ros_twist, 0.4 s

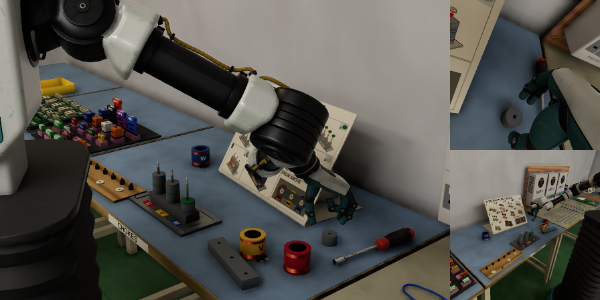R 255 -637 61, 0 0 -100, 4 -100 0, 49, tips 15 15 124, 23 79 125, 6 79 126, -10 40 66, -21 39 59. Base. Camera -873 -275 663, 93 -11 -35, -13 -99 -1

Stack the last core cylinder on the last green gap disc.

twist: {linear: {x: -0.008, y: -0.010, z: -0.007}, angular: {x: 0.00, y: 0.01, z: -0.08}}
gripper: {position: 0.050}
thumb: {thumb_x: 0.000, thumb_y: 0.000, thumb_z: 0.000}
index: {index_x: 0.000, index_y: 0.000, index_z: 0.000}
middle: {middle_x: 0.000, middle_y: 0.000, middle_z: 0.000}
ring: {ring_x: 0.000, ring_y: 0.000, ring_z: 0.000}
little: {little_x: 0.000, little_y: 0.000, little_z: 0.000}
cmd_vel: {linear: {x: 0.000, y: 0.000}, angular: {z: 0.000}}
